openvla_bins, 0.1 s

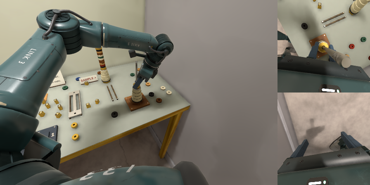R 325 895 435, -3 86 51, -83 26 -49, 110. L -10 -43 536, -45 59 67, 22 -66 72, 33. Base. Head 21 42. Camera 1275, 0 -74 -67

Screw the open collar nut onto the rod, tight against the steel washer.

128 128 128 128 128 128 255 128 128 128 128 138 137 57 128 128 128 128 128
